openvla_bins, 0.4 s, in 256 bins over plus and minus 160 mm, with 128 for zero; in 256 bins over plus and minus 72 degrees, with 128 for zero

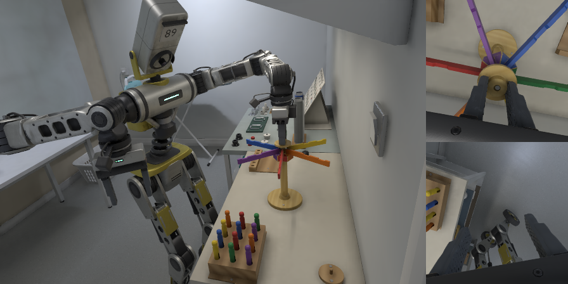R -200 130 666, 13 91 39, -96 22 -18, 74. L 230 -10 896, 14 91 40, 32 -42 85, 25. Base. Camera 628, -13 -91 -40

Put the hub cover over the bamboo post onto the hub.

128 128 128 128 128 128 171 129 133 130 128 128 128 0 128 128 128
